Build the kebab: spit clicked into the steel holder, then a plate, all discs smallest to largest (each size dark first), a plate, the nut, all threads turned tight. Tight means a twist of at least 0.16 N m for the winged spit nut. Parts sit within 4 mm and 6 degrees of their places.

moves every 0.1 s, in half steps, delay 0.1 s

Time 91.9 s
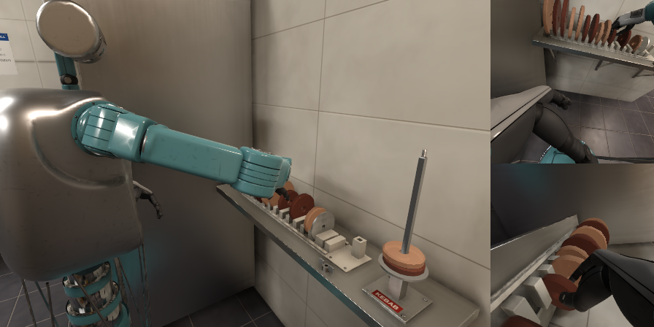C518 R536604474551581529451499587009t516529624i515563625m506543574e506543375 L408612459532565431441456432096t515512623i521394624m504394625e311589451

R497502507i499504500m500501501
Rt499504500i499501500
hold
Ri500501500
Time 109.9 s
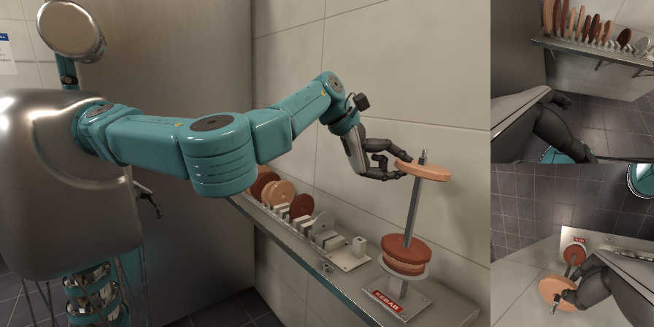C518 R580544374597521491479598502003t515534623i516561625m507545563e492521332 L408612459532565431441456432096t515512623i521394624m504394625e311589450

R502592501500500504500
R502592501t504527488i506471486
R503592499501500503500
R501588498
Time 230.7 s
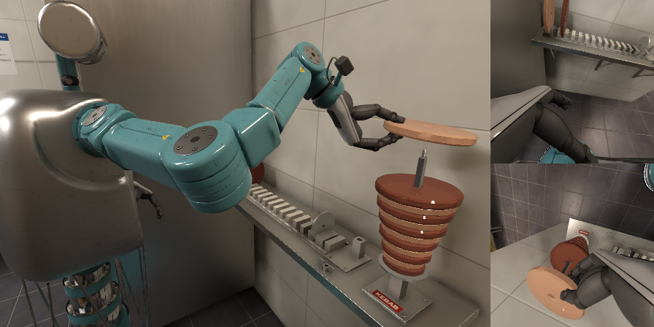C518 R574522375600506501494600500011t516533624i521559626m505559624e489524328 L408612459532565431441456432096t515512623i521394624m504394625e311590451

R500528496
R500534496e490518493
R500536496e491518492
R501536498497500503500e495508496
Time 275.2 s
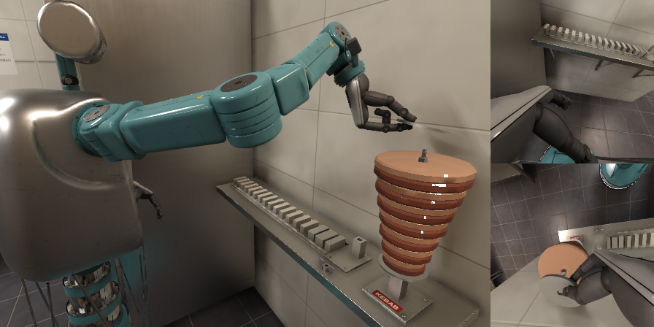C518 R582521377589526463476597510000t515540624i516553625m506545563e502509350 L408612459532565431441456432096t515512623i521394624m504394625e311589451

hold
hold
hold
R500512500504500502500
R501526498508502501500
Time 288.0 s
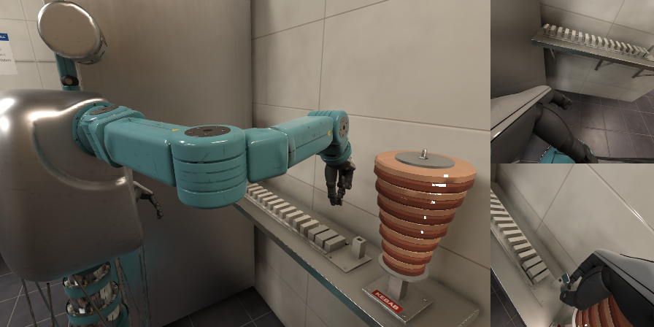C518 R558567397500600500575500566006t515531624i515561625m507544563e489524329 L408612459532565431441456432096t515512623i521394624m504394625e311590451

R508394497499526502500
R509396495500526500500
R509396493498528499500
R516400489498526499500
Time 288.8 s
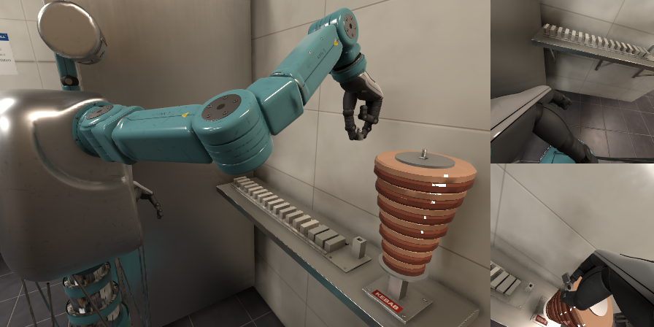C518 R566527391499600501594501534006t515531624i515561625m507544563e497515340 L408612459532565431441456432096t515512623i521394624m504394625e311590451

R573496451498508499500
R574500449499506497500
R574502449499506497500
R568502453499506497500
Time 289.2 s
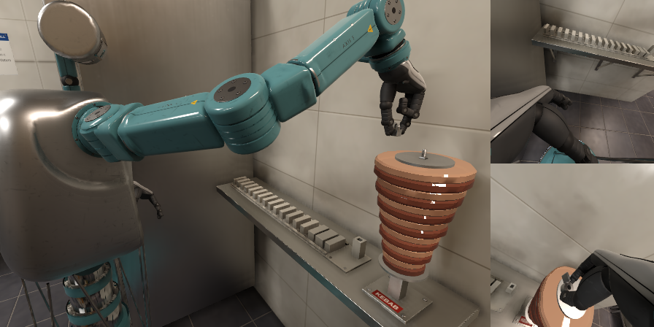C518 R581524381499600501596501528006t515531624i515561625m507544563e501510347 L408612459532565431441456432096t515512623i521394624m504394625e311590451

R545502471
hold
hold
R501500498
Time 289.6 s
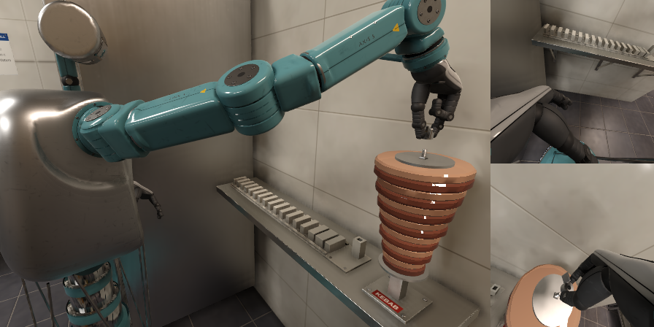C518 R590524374499600501597500526006t515531624i515561625m507544563e503505356 L408612459532565431441456432096t515512623i521394624m504394625e311590451

R503500499498500499500
hold
hold
R498510499
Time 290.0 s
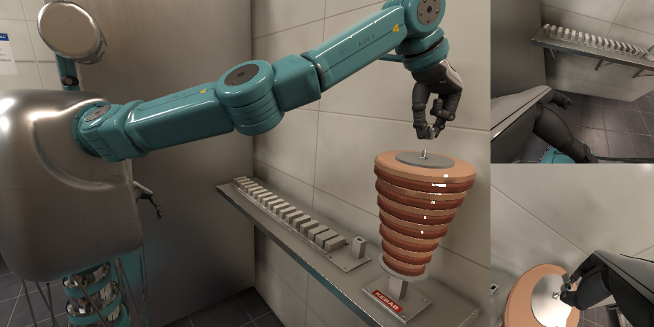C518 R591524374500600500597500526006t515531624i515561625m507544563e503505356 L408612459532565431441456432096t515512623i521394624m504394625e311590451

R496520498
R497524497
R499520497
R500516500
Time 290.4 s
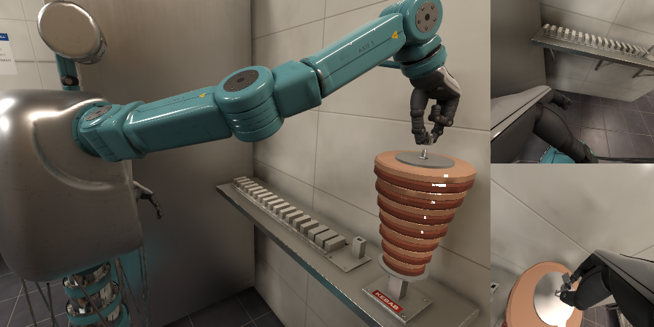C518 R590527374500600500597500526006t515531624i515561625m507544563e503508353 L408612459532565431441456432096t515512623i521394624m504394625e311590451

R499514502
R500512500
R500510500
R500510500
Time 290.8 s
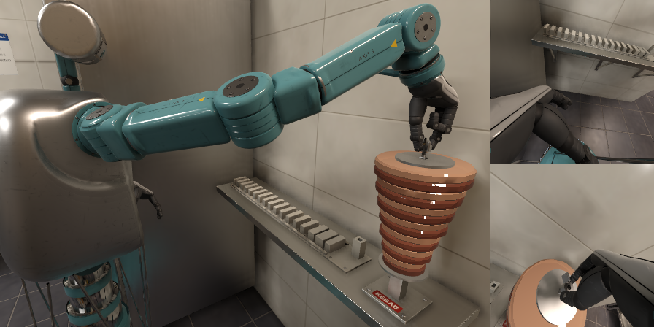C518 R590530374500600500597500526006t515531624i515561625m507544563e503510352 L408612459532565431441456432096t515512623i521394624m504394625e311590451

R498510499500502500500
R500506500500516500500
R500502500500530500500
R500502500500536500500
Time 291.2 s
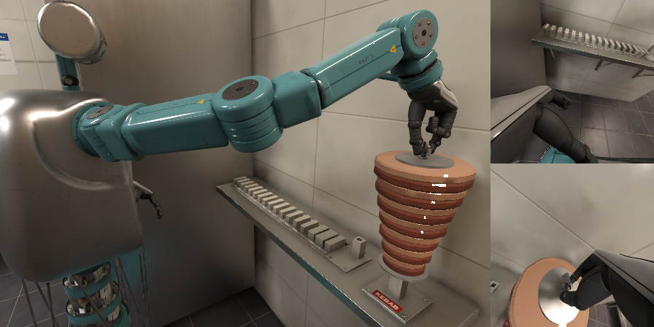C518 R590532374500600500598500521006t515531624i515561625m507544563e502511350 L408612459532565431441456432096t515512623i521394624m504394625e311590451

R500502500500536500500
R500502500500538500500e502492505
R500502500500538500500
R500502500500538500500
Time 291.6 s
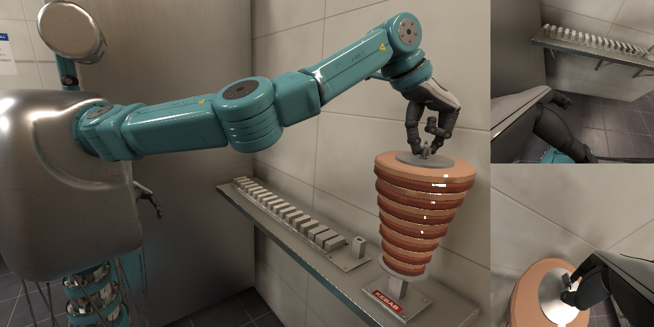C518 R590532374500600500600500495006t514531624i515561625m507544563e502511351 L408612459532565431441456432096t515512623i521394624m504394625e311589451

R500502500499534502500
R500502500499522502500t504515496
hold
hold
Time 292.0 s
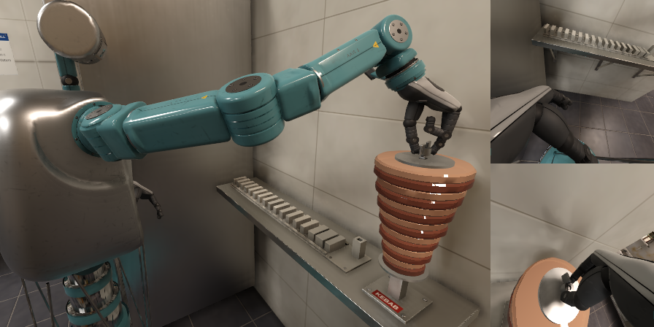C518 R590532374500600500596500472006t514531624i515561625m507544563e503509354 L408612459532565431441456432096t515512623i521394624m504394625e311589451

R500500500t502512497i502489497
Rt500504499i501496499
Rt499499500i500501500
R496500498
R489500491t500498500i500501500
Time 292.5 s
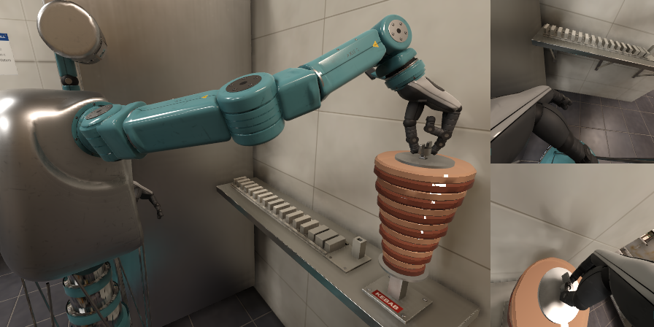C518 R590532373500600500596500471008t515530625i516562625m507544563e503509354 L408612459532565431441456432096t515512623i521394624m504394625e311589451

R481500483t500497500i500501500
R471500481t500494500i500504500m500500502
R466498488t500490500i500510499m500499506
R464498498t500486500i500517499m499498507
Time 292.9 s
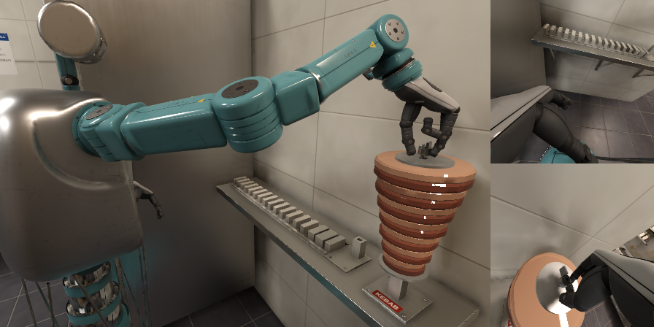C518 R586532371500600500596500471013t515527625i515567626m507544563e502511348 L408612459532565431441456432096t515512623i521394624m504394625e311589451

R465500506i500512500m499499507
R467500516i500506500m499500505
R473500523m500501504
R483500530i500498500
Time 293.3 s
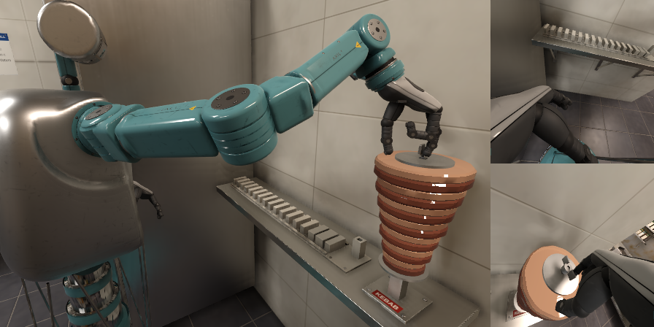C518 R579532372500600500596500471033t515514625i515582625m506543572e499514343 L408612459532565431441456432096t515512623i521394624m504394625e311589451

R489500535
R502500536i501495500
R514500534
R523500527i502497500
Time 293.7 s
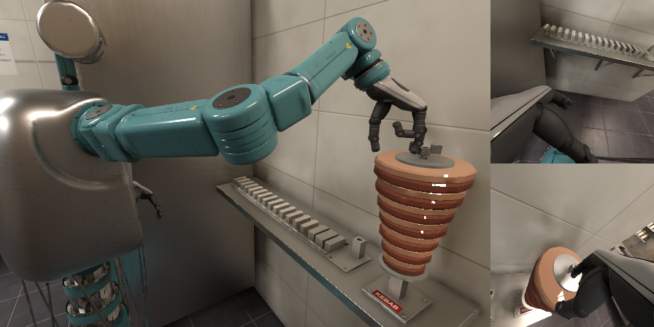C518 R577532377500600500596500471034t515513625i514581625m506544574e500513344 L408612459532565431441456432096t515512623i521394624m504394625e311589451

R530500517
R533500505i501501500
R533500495i500503500
R529502484
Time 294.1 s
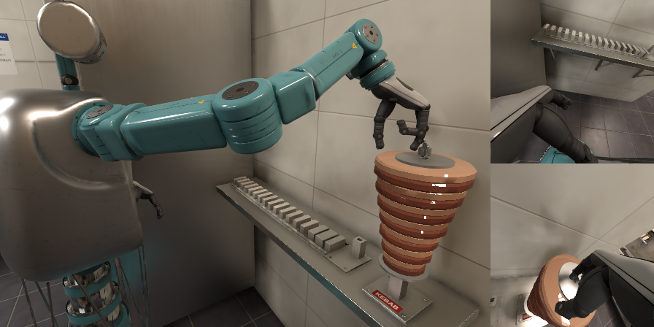C518 R582532382499600500596501471031t515513625i516576625m506544574e503511351 L408612459532565431441456432096t515512623i521394624m504394625e311589451

R523502477i500505501e501490507
R515500471
R507498468i500504500
R496500468i499503500
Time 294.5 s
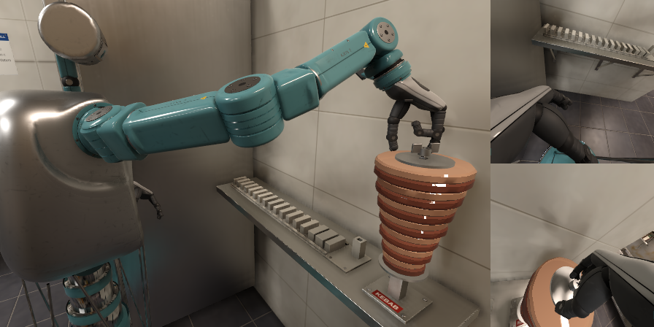C518 R587532378499600500596501472033t515513625i516580626m506544574e503510352 L408612459532565431441456432096t515512623i521394624m504394625e312590451

R487502468
R479502473
R473500482i499500499
R470498494
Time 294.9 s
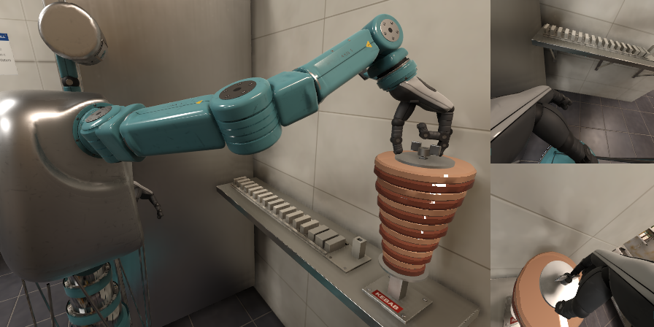C518 R585532371500600500596500472035t515513625i516583626m506544574e501512347 L408612459532565431441456432096t515512623i521394624m504394625e312590451

R468498504i499497499
R470500513i499496500
R475500522i499495500
R484500528i500494500
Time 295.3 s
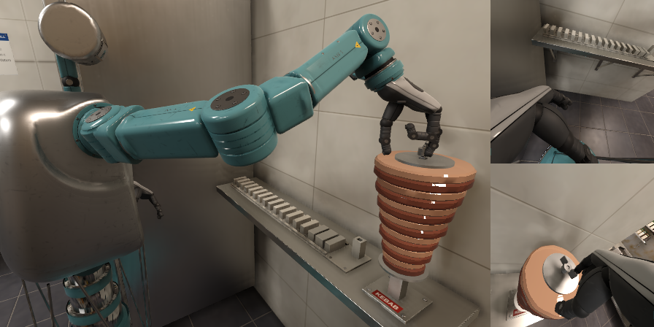C518 R579532372500600500596500471035t515513625i514584625m506544574e499514342 L408612459532565431441456432096t515512623i521394624m504394625e312590451

R493500532
R503498534i501494500
R510498533i502495500
R520500528
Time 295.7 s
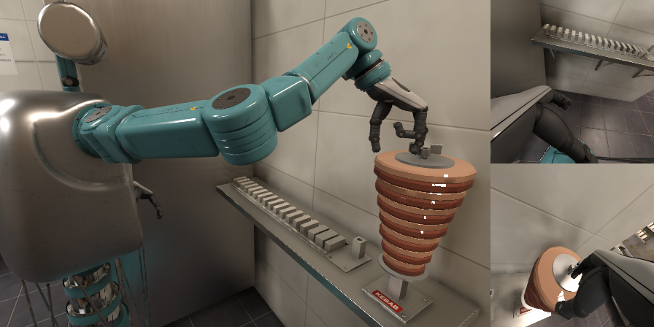C518 R577532377500600500596500471033t515513625i513580625m506544574e500513344 L408612459532565431441456432096t515512623i521394624m504394625e312590451

R528502521
R533502510i501501501
R533500499i501503501
R529500489i501504501
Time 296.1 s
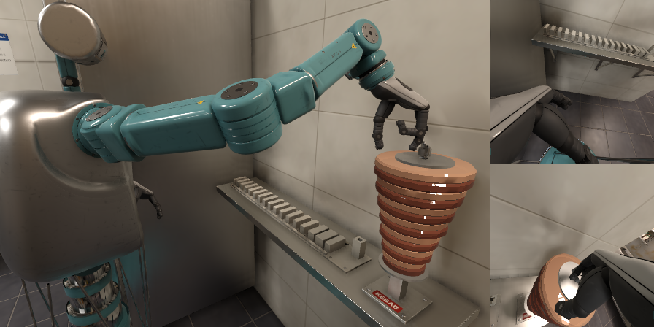C518 R582532382499600500596500471031t515513625i515575625m506544574e502511350 L408612459532565431441456432096t515512623i521394624m504394625e312590451

R524500480i500505500
R516502472i500505500
R509502469i499505500
R501500468i499504500
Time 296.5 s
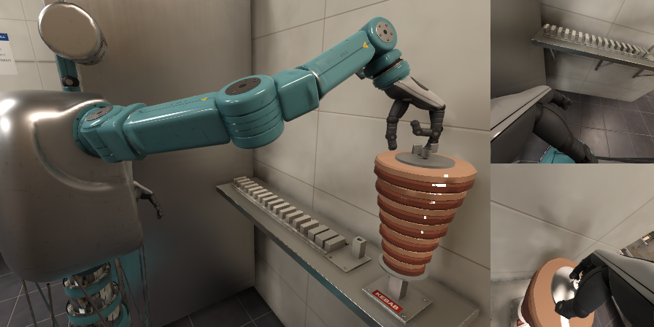C518 R587532378499600500596501472032t515513625i516578626m506544574e503510353 L408612459532565431441456432096t515512623i521394624m504394625e312590451

R492500468
R481500472
R474500480
R470500489i499500499
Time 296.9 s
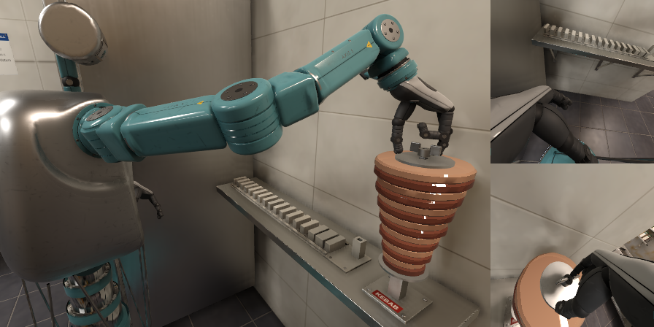C518 R585532372500600500596500472034t515513625i516583626m506544574e502512348 L408612459532565431441456432096t515512623i521394624m504394625e312590451

R468500499i499498499
R469500511
R472498519i499495500
R480498526
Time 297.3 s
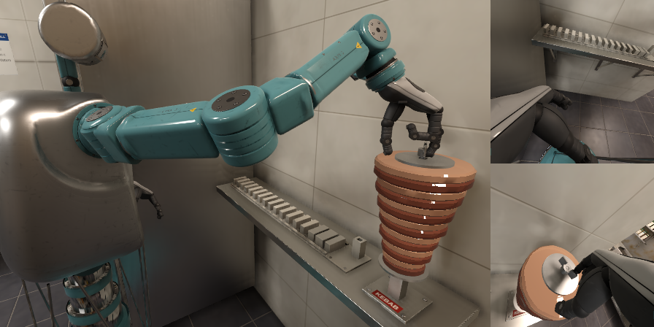C518 R579532371500600500596500471036t515513625i515585625m506544574e499514343 L408612459532565431441456432096t515512623i521394624m504394625e312590451

R488500532i500494500e503490508
R500500535i501494500
R510500533
R519502528i502496501
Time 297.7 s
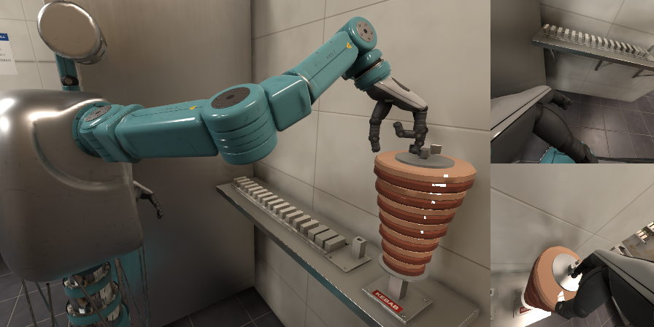C518 R576532377500600500596500471034t515513625i513581625m506544574e499513344 L408612459532565431441456432096t515512623i521394624m504394625e312590451

R527502523
R532502512
R532502501i501502500
R530502491i501504500
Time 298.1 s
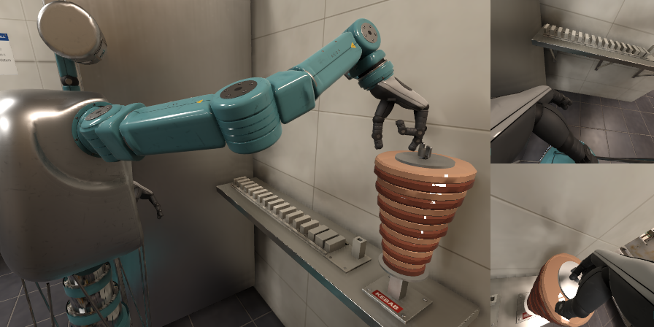C518 R581532381500600500596500471031t515513625i515575626m506544574e502511350 L408612459532565431441456432096t515512623i521394624m504394625e311590451

R527500483i501505500
R520500474i500505500
R513500471i499505500
R503500468i499505500
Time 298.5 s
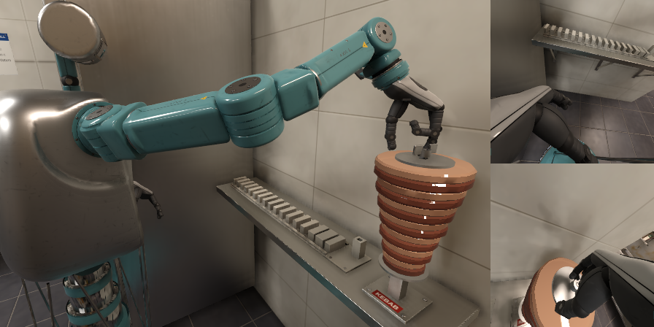C518 R587532378499600500596501472032t515513625i516578626m506544574e503510353 L408612459532565431441456432096t515512623i521394624m504394625e311590451

R492500468
R482502471i499503500
R475502476
R471500487
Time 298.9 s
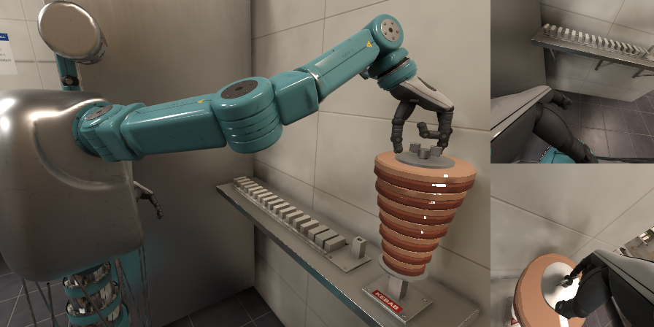C518 R585532372500600500596500472034t515513625i516583626m506544574e502511348 L408612459532565431441456432096t515512623i521394624m504394625e311590451

R468500497i499498500
R469500506
R472498514i499496500
R484498513i499495499
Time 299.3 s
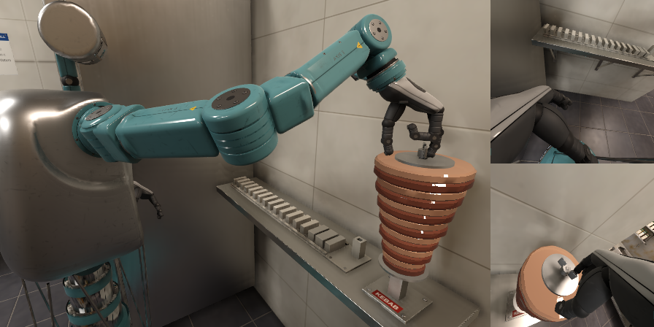C518 R579532371500600500596500471036t515513625i515585626m506544574e499514343 L408612459532565431441456432096t515512623i521394624m504394625e311590451

Ri500494499
R499500502i500494500
Ri501495500
hold
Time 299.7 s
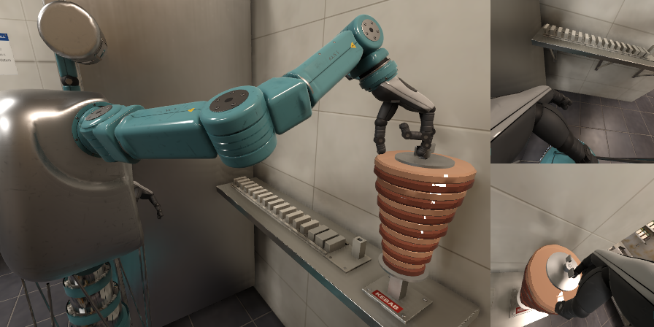C518 R577532372500600500596500471034t515513625i514581625m506544574e499514342 L408612459532565431441456432096t515512623i521394624m504394625e311590451

R496500509
R493500521i501497500
R495500531
R503500534
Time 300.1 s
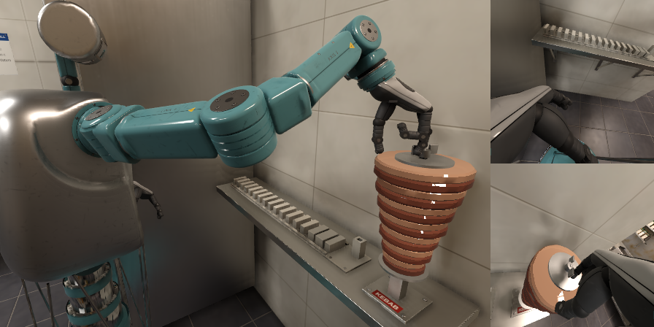C518 R577532374500600500596500471033t515513625i514580625m506544574e499514342 L408612459532565431441456432096t515512623i521394624m504394625e311590451

R511500531i502498500
R521500527
R529502519e510482528
R534502508i501502501
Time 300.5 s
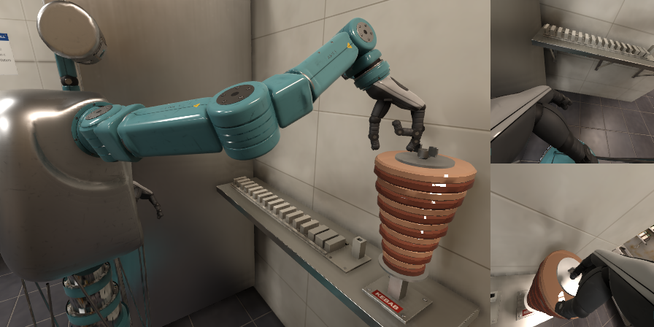C518 R578532380500600500596500471032t515513625i515577625m506544574e501512347 L408612459532565431441456432096t515512623i521394624m504394625e311590451

R532500496
R530502487i500504501
R525502478i500504500
R517502470i500504500
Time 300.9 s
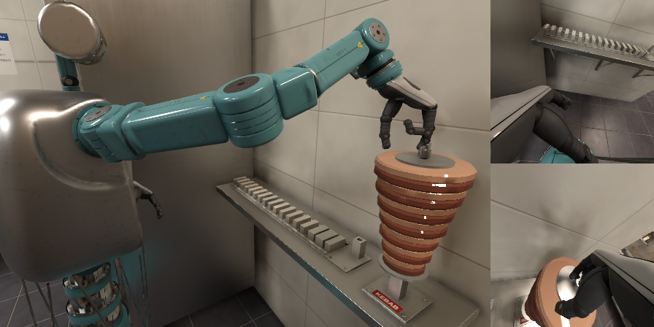C518 R585532381499600500596500471032t515513625i516577626m506544574e503510352 L408612459532565431441456432096t515512623i521394624m504394625e311590451

R508502466i499504500
R497502466
R487500468
R479500473i499503499
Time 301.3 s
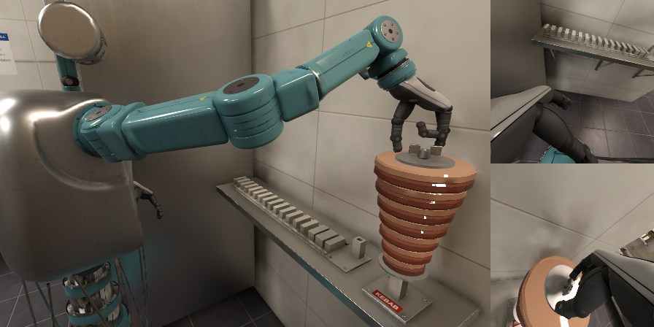C518 R587532375500600500596500472033t515513625i516580626m506544574e502510351 L408612459532565431441456432096t515512623i521394624m504394625e312590451

R475500483i499501499
R480500491
R484498497i499498500
R486498498i499496500
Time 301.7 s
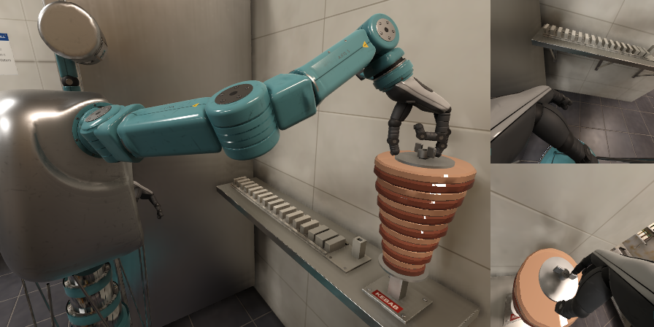C518 R583532371500600500596500472036t515513625i516585625m506544574e500513345 L408612459532565431441456432096t515512623i521394624m504394625e312590451

R485500500i499493500
R484500502i499491500
R483500504i499488500
R482498505i499486500
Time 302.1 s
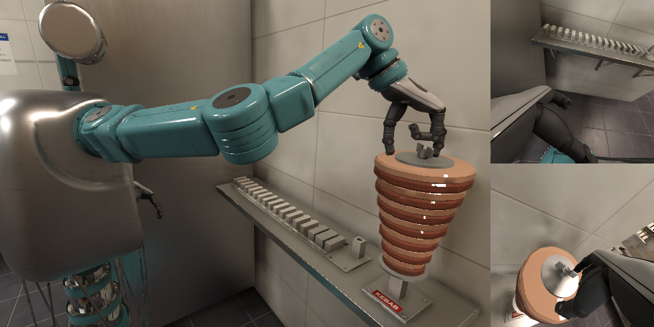C518 R581532371500600500596500472038t515513625i515589625m506544574e499513343 L408612459532565431441456432096t515512623i521394624m504394625e312590451

R483498508i499483500
R483498510i500480500
R484498511i501477499
Ri502474499
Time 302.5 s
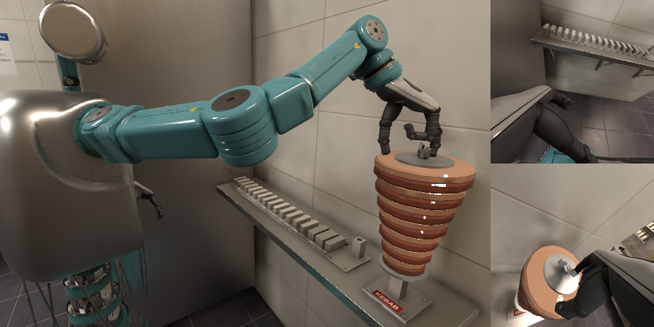C518 R579532372500600500596500471040t515513625i514593625m506544574e499514342 L408612459532565431441456432096t515512623i521394624m504394625e312590451

R489498506i502472498
Ri503470498
Ri503468497
Ri503467497
Ri503465496
Ri504463495
Ri504462494
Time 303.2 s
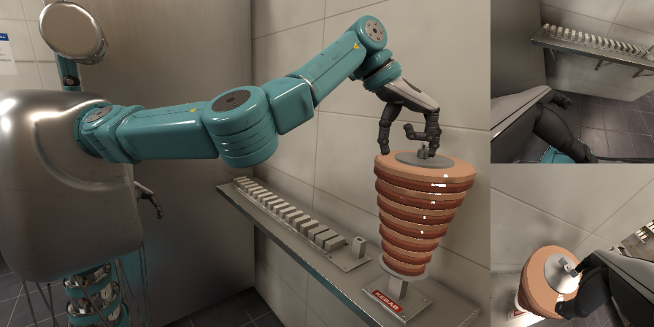C518 R579532372501600500596499471038t515513625i513590625m506544574e499514342 L409612459532565431441456432096t515512623i521394624m504394625e312590451

Ri505461494
Ri505460493
Ri505459492
hold
hold
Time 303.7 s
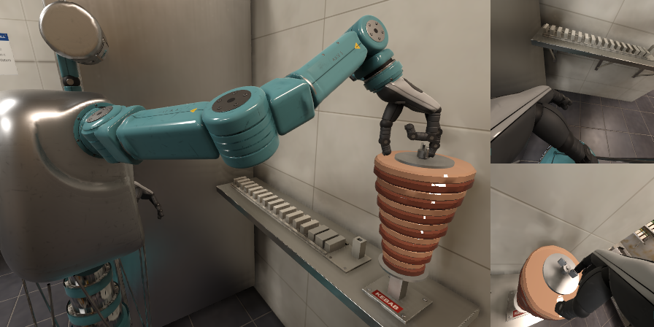C518 R579532371501600500596499471037t515513625i514588625m506544574e499514342 L409612459532565431441456432096t515512623i521394624m504394625e312590451

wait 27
R496492500t501491500i504467496
R505482493t500486500i503472499
R495456502501496503500i502477499
R475432518500492500500i501483499
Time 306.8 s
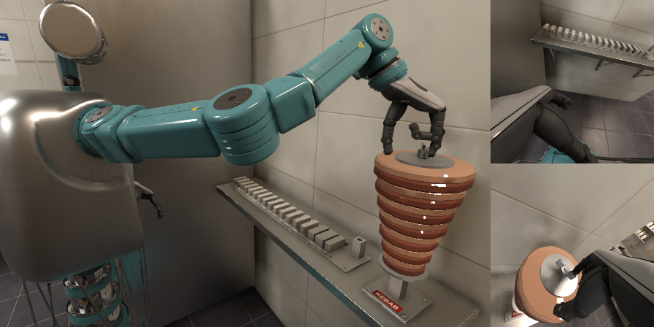C518 R581532370500600500596500471040t515507625i517581626m506544574e499513344 L408612459532565431441456432096t515512623i521394624m504394625e311590451

R448440545501484498500i501485499
R431470564501478498500i499512501
R427492569500476500500i498525501
R424496570499474502500i498525500
